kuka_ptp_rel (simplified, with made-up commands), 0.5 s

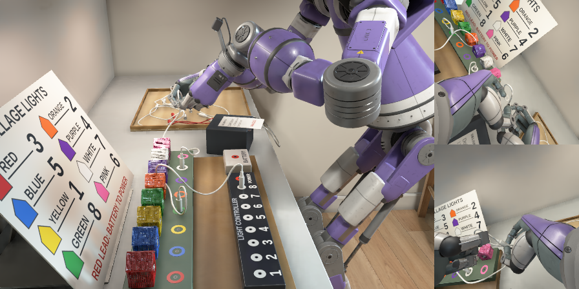R joints 52 16 -49 115 5 -60 95, 503 107 124, 20 79 -57, 97 -24 0, 0, tips 17 37 105, 19 56 108, 6 45 63, -11 43 56. L joints 69 59 -53 135 36 -74 155, 493 125 168, 47 -74 -48, -48 -67 56, 13, tips 18 -27 106, 17 -67 108, 6 -44 74, -10 -40 66. Torso joints 421. Base. Camera 463 1116 465, -4 -92 -40, -100 5 -1

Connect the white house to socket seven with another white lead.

R: PTP_REL {A1 0.36, A2 0.35, A3 -0.48, A4 -0.07, A5 0.00, A6 0.14, A7 0.63}
R: GRIP(0.2)
L: PTP_REL {A1 -1.71, A2 -3.70, A3 -4.09, A4 -2.43, A5 -9.25, A6 1.58, A7 3.64}
L: GRIP(13.5)
